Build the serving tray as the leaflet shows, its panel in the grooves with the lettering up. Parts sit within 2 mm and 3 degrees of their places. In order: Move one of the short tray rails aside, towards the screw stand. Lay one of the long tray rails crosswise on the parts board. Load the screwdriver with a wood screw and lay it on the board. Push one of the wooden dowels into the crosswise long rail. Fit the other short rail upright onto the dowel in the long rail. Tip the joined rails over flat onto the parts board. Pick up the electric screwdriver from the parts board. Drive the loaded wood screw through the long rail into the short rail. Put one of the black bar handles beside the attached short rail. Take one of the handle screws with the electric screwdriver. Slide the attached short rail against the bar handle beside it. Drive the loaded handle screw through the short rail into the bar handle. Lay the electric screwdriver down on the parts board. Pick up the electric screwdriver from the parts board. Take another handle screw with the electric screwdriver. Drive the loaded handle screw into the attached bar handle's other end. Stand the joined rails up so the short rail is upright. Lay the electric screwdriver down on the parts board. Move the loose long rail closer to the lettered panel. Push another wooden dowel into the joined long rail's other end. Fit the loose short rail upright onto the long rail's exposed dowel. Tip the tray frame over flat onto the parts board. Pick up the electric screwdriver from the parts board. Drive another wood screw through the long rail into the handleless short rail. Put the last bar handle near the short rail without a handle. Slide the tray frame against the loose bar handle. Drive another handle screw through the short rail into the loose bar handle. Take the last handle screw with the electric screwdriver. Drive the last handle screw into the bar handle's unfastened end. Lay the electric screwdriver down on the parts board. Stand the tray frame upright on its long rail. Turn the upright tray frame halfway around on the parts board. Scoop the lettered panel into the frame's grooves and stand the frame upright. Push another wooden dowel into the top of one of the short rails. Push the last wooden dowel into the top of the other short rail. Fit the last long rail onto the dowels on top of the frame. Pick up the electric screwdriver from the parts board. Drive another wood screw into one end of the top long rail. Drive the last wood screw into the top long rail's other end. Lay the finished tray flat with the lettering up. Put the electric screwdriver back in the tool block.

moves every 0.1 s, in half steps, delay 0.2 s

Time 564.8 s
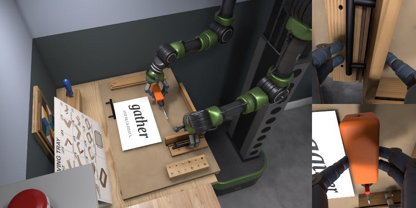C550 R492747478510599489596494529035t500474645i512526646m488526646e574698539 L528760419500600500470500595063t500540645i512460647m488461647e612698438

L502490499t500493501i500506500m500506500
L497478499500500500500t500488501i500511500m500511500
L485476501498500501500t500488500i500512499
L473484501496500499500t500489500i500512500m500512500
L465492502493502498500t500498500i500504500m500504500
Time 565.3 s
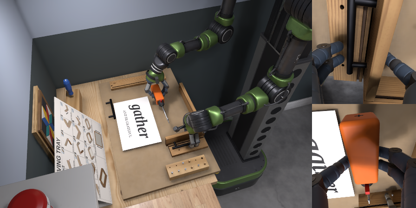C550 R492747478510599489596494529035t500474645i512526646m488526646e574698539 L528759419500600500470500595050t500532646i512465647m488466647e612698438

L462496501t500491497i500505499m500506498
L462498501493502498500t500479492i500514496m500515495
L463498503493500498500t500463482i500528490m500529489
L462498501493500498500t500466481i500527489m500527489
L467498501493500498500t500477488i500520492m500521492
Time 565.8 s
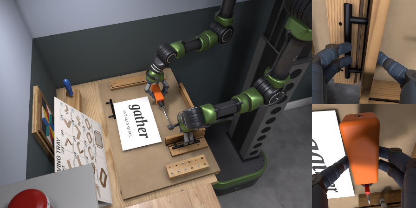C550 R492747478510599489596494529035t500474645i512526646m488526646e574698539 L521757419501600495471505596021t500517642i512479645m488480644e605698436

L475498501t500515507i500493504m500493504
L488498502t500518508i500492505m500492505
Lt500520507i500491504m500492504
Lt500509502i500496501m500496501
Lt500499499i500500499m500500499
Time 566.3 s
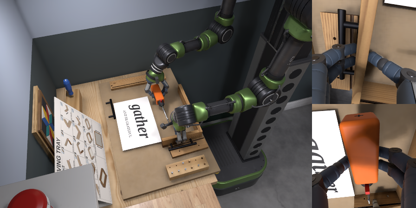C550 R492747478510599489596494529035t500474645i512526646m488526646e574698539 L515757419502600492471509595027t500522646i512479647m488478647e601697434

L503498501t500495498i500502499m500502499
hold
hold
Lt500495500i500506500m500506500
hold
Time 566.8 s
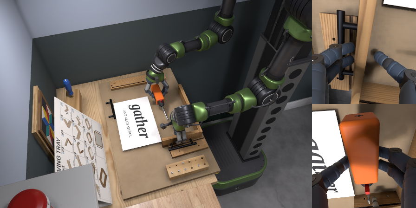C550 R492747478510599489596494529035t500474645i512526646m488526646e574698539 L515757419502600492471509595029t500524645i512478647m488477647e601697434

Lt500495500m500506500
Lt500495500i500506500m500501500
Lt500495500i500501499
Lt500495500m500500499
Lt500495500
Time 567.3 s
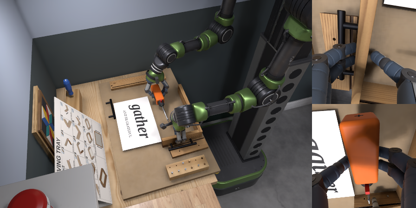C550 R492747478510599489596494529035t500474645i512526646m488526646e574698539 L515757419502600492471509595018t500517645i512483647m488481647e601697434

Lt500495500
Lt500495500
Lt500494497i500505498m500506498
Lt500481489i500517493m500518493
Lt500470479i500527487m500528487
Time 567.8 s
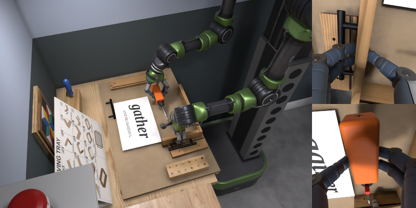C550 R492747478510599489596494529035t500474645i512526646m488526646e574698539 L515757419502600492471509595013t500511646i512482646m488481647e601697434

Lt500467477i500530486m500530486
Lt500468478i500529486
Lm500529486
hold
hold
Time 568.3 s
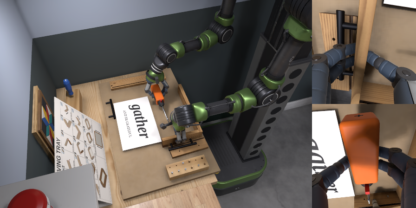C550 R492747478510599489596494529035t500474645i512526646m488526646e574698539 L515758419502600492471509595009t500509644i512484645m488483646e601697434

L503498501
L503502501
L503504501
L503508501
L503510501
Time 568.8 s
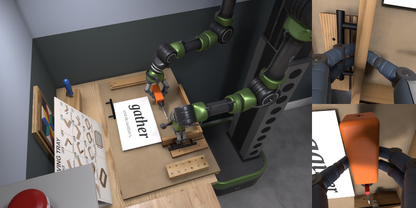C550 R492747478510599489596494529035t500474645i512526646m488526646e574698539 L515758419502600492471509595009t500509644i512484645m488483646e601697434

hold
L503508501
L503506501
hold
hold
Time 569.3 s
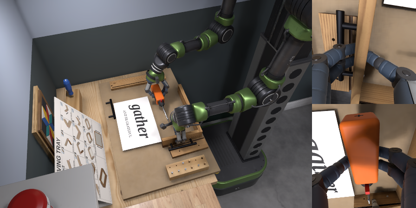C550 R492747478510599489596494529035t500474645i512526646m488526646e574698539 L515758419502600491471509595009t500509643i512483645m488483646e601697434

Lt500470480
R503496501
hold
hold
hold
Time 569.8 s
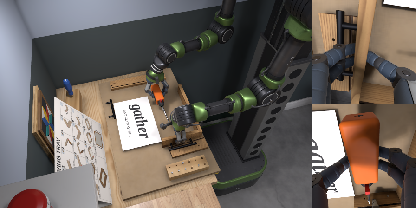C550 R492747478510599489596494529035t500474645i512526646m488526646e574698539 L515758419502600491471509595009t500509643i512483645m488483646e601697434

hold
hold
hold
hold
hold
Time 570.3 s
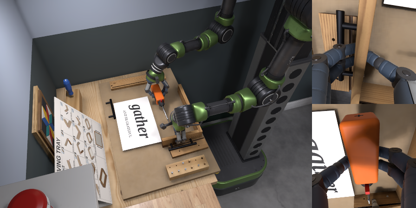C550 R492747478510599489596494529035t500474645i512526646m488526646e574698539 L515758419502600491471509595009t500509643i512483645m488483646e601697434

Rt500537482
hold
hold
R491500493497506503500
R479504484496512506500
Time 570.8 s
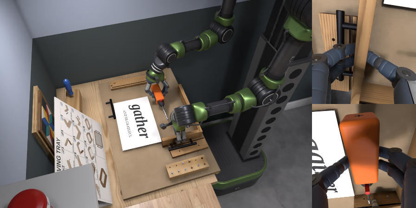C550 R492747478510599489596494529035t500474645i512526646m488526646e574698539 L515758419502600491471509595009t500509643i512483645m488483646e601697434

R476514468499514509500
R481524458505512509500
R507538461504502505500
R533546473498492501500
R545544482495488498500
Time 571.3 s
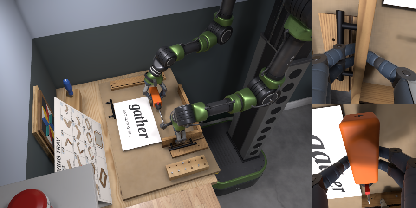C550 R488750473505599489598498522035t500474645i512526646m488526646e571697536 L515758419502600491471509595009t500509643i512483645m488483646e601697434

R541536483495488498500
R526524478 L503504501
R515516478 L503506501m500530485
R508508482
R505500490498500501500
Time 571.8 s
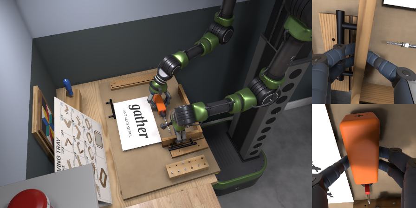C550 R495759468506599487596497528035t500474645i512526646m488526646e573698537 L515758419502600491471509595009t500509644i512483645m488483646e601697434

hold
hold
R501498502
hold
hold
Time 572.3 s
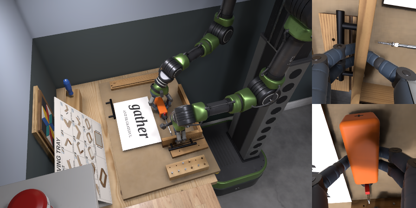C550 R496759466506599486596498528035t500474645i512526646m488526646e573697537 L515758419502600491471509595009t500509644i512483645m488483646e601697434

hold
hold
hold
hold
R499496496
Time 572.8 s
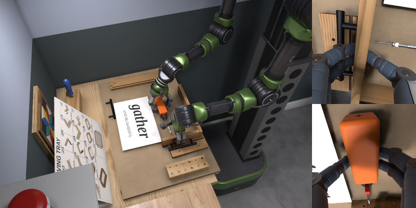C550 R496759466506599486596498528035t500474645i512526646m488526646e573697537 L515758419502600491471509595009t500509644i512484645m488483646e601697434

R495496491500502500500
R492496488500504500500
R491496486
R492498488500504500500
R493496487 Lt500471481i500530485
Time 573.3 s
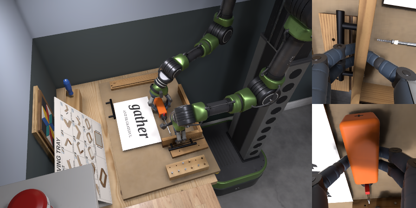C550 R495759465506599486596498527035t500474645i512526646m488526646e571697535 L515758419502600491471509595009t500509644i512484645m488483646e601697434

R495496491
hold
L503506501
hold
hold
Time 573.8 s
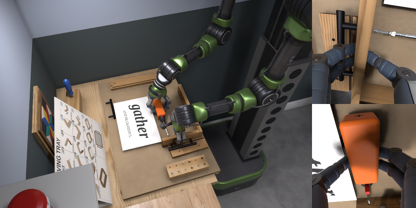C550 R493759463506599487597498526035t500474645i512526646m488526646e570697534 L515758419502600491471509595009t500509644i512484645m488483646e601697434

hold
R503498501
L503506501
hold
hold
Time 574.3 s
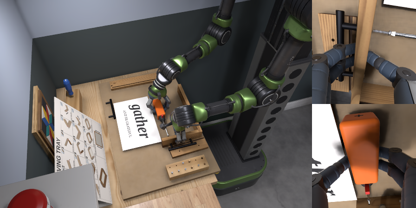C550 R493759463506599486597498526035t500474645i512526646m488526646e570697534 L515758419502600492471509595009t500509643i512484645m488483646e601697434

hold
hold
R501496497
R502496495
R503496490
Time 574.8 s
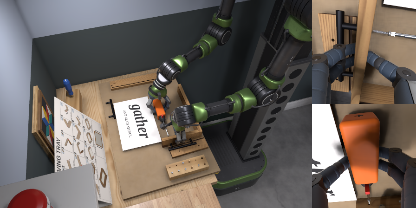C550 R493759463506599486597498526035t500474645i512526646m488526646e570697534 L515758419502600492471509595009t500509643i512484645m488483646e601697434

R503496490
R503496490
R503496490
R504496488
R504496488
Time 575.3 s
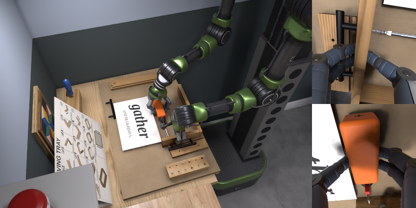C550 R494759461506599486597498526035t500474645i512526646m488526646e569697533 L515758419502600492471509595009t500509643i512484645m488483646e601697434

R504496488
R504496488
R506496487t500538481i500470488m500470487 Lt500471483
R506498487
R506498487
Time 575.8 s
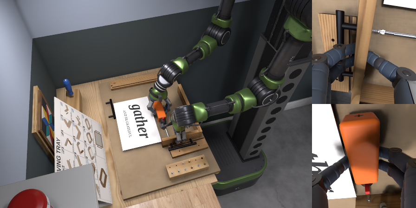C550 R494759458506599487597498526035t500474645i512526646m488526646e569696532 L515758419502600492471509595009t500509643i512484645m488483646e601697434

R504496486
R501496502
hold
hold
hold
